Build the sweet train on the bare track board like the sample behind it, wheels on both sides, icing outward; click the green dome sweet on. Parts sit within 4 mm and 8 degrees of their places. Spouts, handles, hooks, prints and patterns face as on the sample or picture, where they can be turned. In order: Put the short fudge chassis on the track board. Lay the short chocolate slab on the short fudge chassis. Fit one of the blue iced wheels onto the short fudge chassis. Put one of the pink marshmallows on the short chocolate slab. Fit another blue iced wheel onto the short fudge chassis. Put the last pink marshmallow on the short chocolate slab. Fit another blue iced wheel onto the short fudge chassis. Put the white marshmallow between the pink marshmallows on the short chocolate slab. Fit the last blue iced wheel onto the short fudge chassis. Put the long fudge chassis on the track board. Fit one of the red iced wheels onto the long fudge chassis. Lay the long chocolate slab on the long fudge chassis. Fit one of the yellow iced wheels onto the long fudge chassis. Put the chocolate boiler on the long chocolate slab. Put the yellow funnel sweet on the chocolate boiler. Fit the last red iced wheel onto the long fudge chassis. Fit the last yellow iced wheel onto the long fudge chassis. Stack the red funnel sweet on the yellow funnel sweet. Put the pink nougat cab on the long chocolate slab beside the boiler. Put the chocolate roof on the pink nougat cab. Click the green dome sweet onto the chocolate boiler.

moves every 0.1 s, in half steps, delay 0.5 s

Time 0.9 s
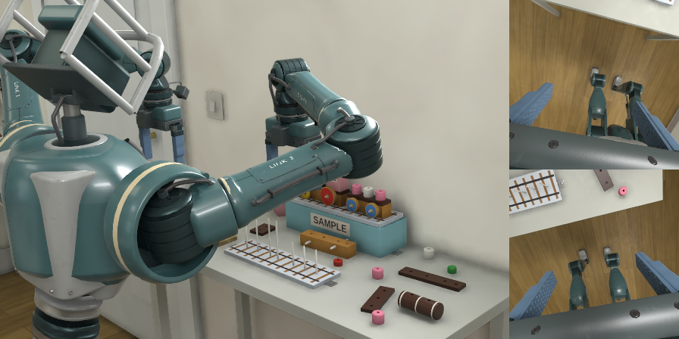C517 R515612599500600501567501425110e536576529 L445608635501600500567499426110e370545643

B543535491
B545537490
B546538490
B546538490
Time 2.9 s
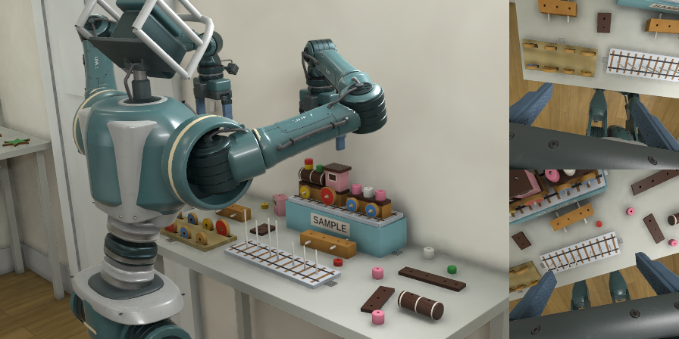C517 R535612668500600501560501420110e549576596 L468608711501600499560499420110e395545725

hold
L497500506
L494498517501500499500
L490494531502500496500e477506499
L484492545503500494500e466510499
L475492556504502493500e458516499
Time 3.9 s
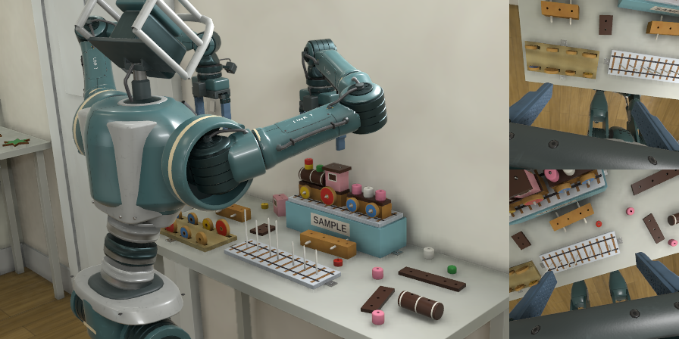C517 R535612668500600501560501420110e549576596 L467608716503600500560498420110e390547725

L444520580504510493500e439560502
L442532576502514493500e443568504
L445546567500520494500e452578507
L454558559499524496500e463584510
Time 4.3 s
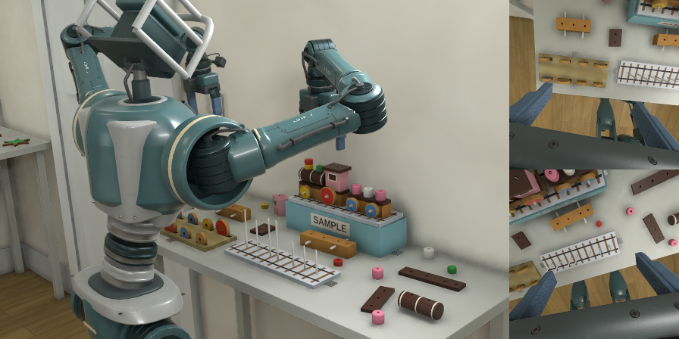C517 R535612668500600501560501420110e549576596 L460607730509600503558498419110e378553725

L466570548497530497500e477590513
L479578536497536500500e491590517
L495584524497540500500e506590521
L512584513499546501500e519590523
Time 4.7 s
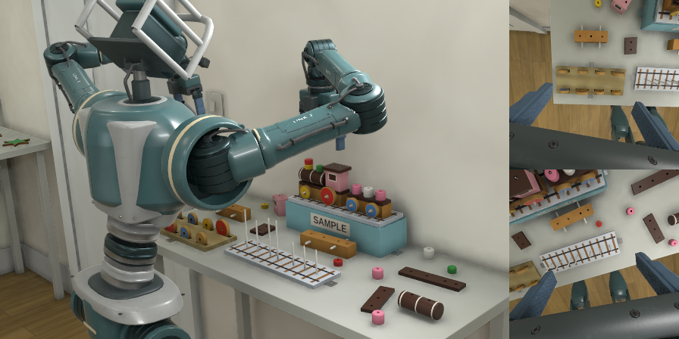C517 R535612668500600501560501420110e549576596 L448612746515599504551496414110e366568726

Re500502500 L528580504499550501500e535584525
L540576496500554503500e543576526
L553564492503556503500e554562526
L556560486505556506500e561554525
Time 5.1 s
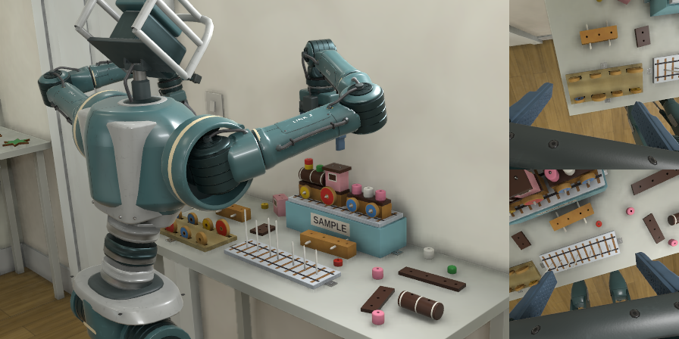C517 R535612668500600501560501420110e549576596 L442627755517598498530493405110e364587730

L559548484507556504500e562540522
L557538485508554506500e559530519
L556528486511550506500e560520518
L550520486511544506500e558512515
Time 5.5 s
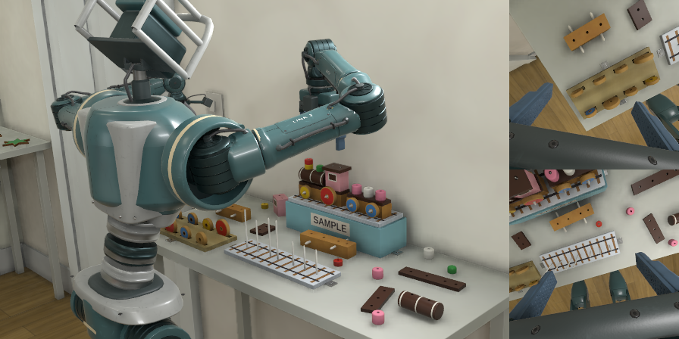C517 R535612668500600501560501420110e549576596 L448643756514599491493492401110e373603735

L543514487508538506500e549506512
L536510491508532506500e544504509
L530506494507526504500e534502507
L520502495506518503500e524496505
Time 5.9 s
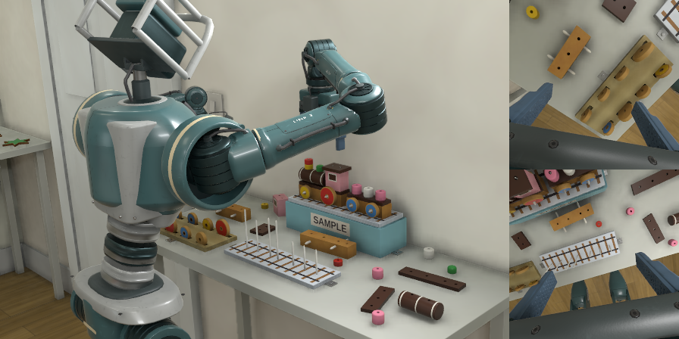C517 R535612668500600501560501420110e549576596 L460653753507599492455496411110e386609739

L511500498504510502500e510500502
L504500499e503500500
hold
hold
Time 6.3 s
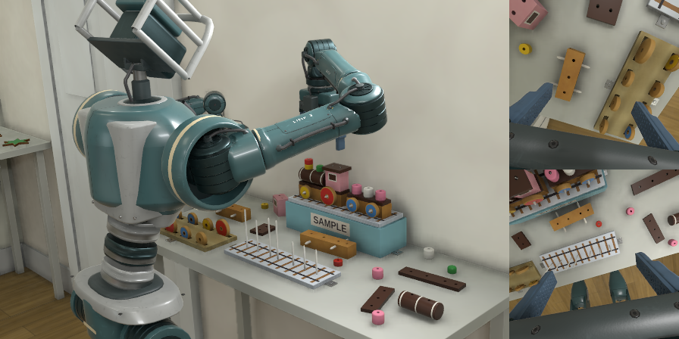C517 R535612668500600501560501420110e549576596 L469655750501600498433499426110e395610741

hold
R499508496 L505502490500500500472
R499520490 L512506478
R498540480 L524512456
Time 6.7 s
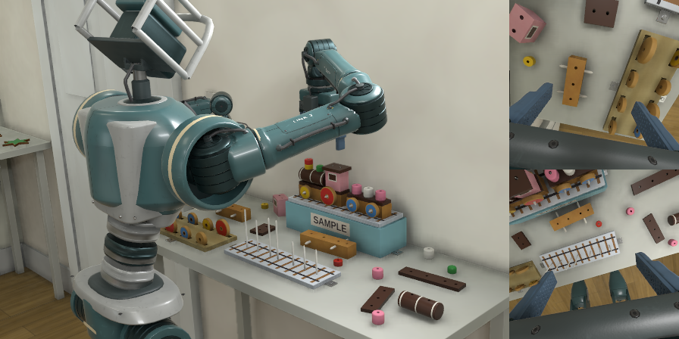C517 R535612668500600501560501420110e549576596 L471656750500600500428500430110e397610742

R497558470 L537516438500498500500
R494576462 L549522421
R496588457 L558524413499498499500
R494592456 L564526410499498499500
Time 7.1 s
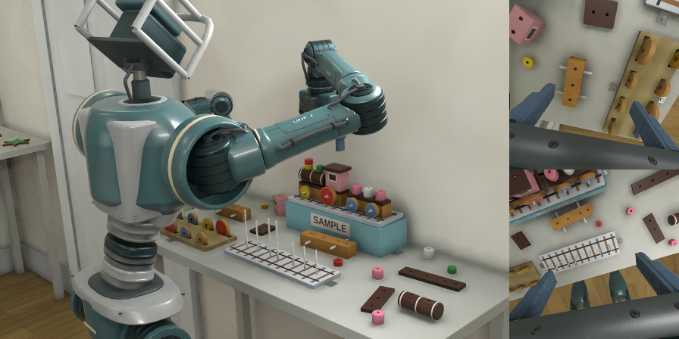C517 R535614668500600501560501420110e550577596 L472656748500600500428500430095e398611742

R493590457 L568524415
R493580460e507536458 L572524419500498500500
R496568466e504528466 L576524423
R497548476e502518476 L582526429499498499500
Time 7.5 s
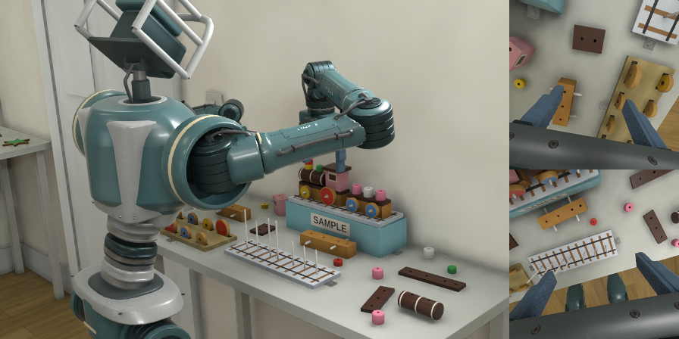C517 R534629660500600501560501420110e553585588 L482660733500600500429500429082e408616741

R498530486 L587526435499498499500
R497514494 L591524445499498499500
L591524451
R500500500 L576524462
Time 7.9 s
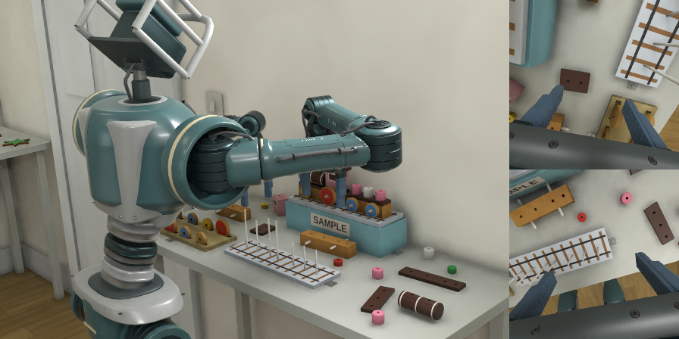C517 R533646652500600501560501420110e555593580 L497666716500600500430500428082e425622737

L556524472e549498468
L530524485
L511522495
hold
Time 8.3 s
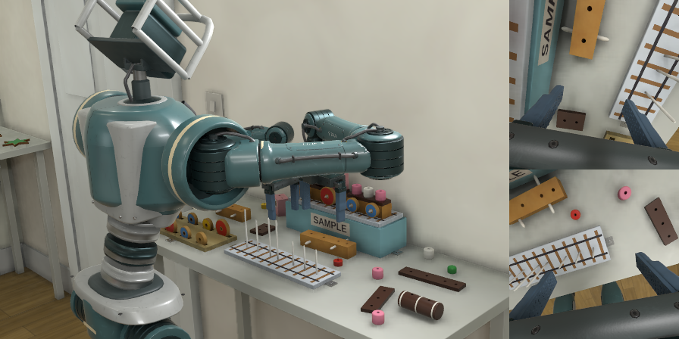C517 R533650650500600501560500420110e555594578 L515671703500600499431499427082e444626728

L501504501
hold
L500500500
L499502499
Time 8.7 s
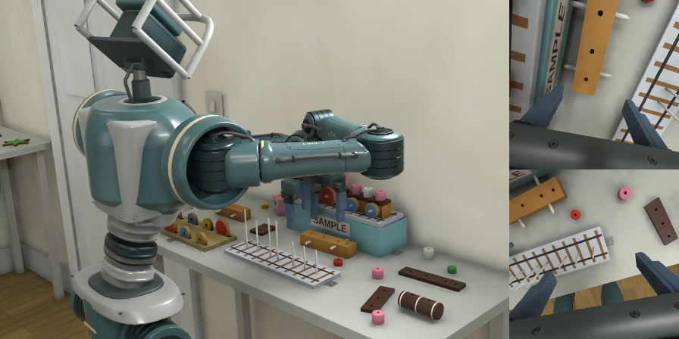C517 R533650650500600501560500420110e555594578 L523676699500600499431499428082e451626723

L499510499
L500520497501500501500
L500534497
L500542497500500500497
L499538499
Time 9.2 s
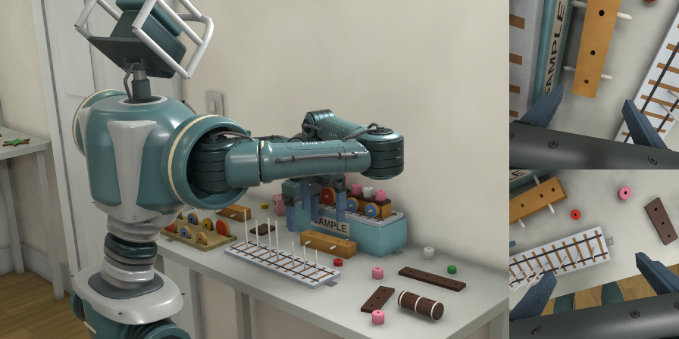C517 R533650650500600501560500420110e555594578 L523676699501600499431500428082e451626723

L500526500
L500512500500500500497
hold
L500500500500500500497
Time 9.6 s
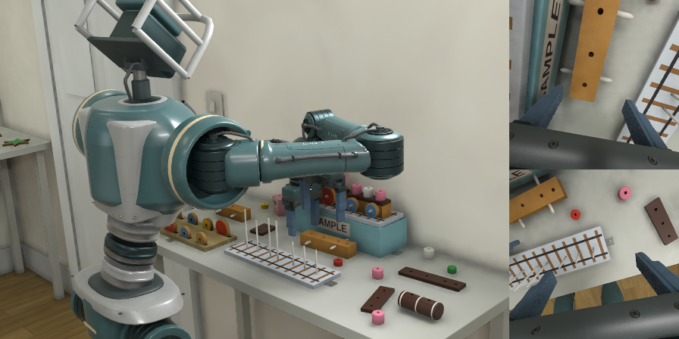C517 R533650650500600501560500420110e555594578 L523681699500600500431500428082e451629722

hold
L500500500500500500497
hold
L500498500500500500497
